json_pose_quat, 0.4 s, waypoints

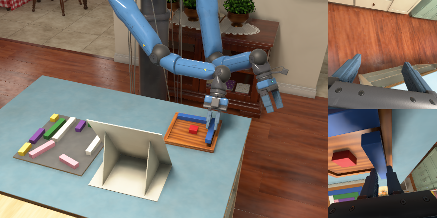R 632 119 63, 57 -29 -77, 45 89 0, 22. L 599 402 106, 60 22 -77, 62 -74 27, 94. Base. Camera 1862 -331 1031, -81 16 -56, 18 98 2
{"right": {"position": [0.632, 0.119, 0.063], "rotation": [0.332, 0.217, 0.914, -0.081], "gripper": 0.022}, "left": {"position": [0.599, 0.402, 0.106], "rotation": [0.015, 0.867, 0.363, 0.341], "gripper": 0.094}, "base": [0.000, 0.000, 0.000]}

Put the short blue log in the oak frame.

{"right": {"position": [0.631, 0.120, 0.050], "gripper": 0.017}}
